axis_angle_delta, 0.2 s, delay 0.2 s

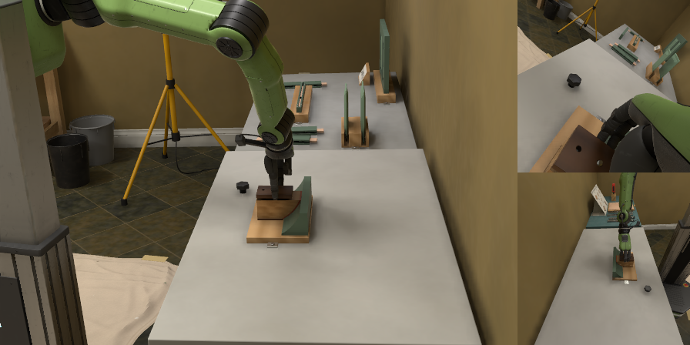R 292 -481 87, 0 0 -100, 98 21 0, 52, tips 15 12 124, 24 79 125, 7 79 125, -10 42 57. Base. Camera -1249 -952 771, 88 29 -37, 30 -95 -5

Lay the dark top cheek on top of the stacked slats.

position: 0.0 0.0 -0.4; gripper: 3.7; thumb: 0.0 0.9 0.0; index: -0.1 -0.4 -0.1; middle: 0.0 -0.5 -0.1; ring: 0.0 -0.1 0.0
base: 0.0 0.0 0.0
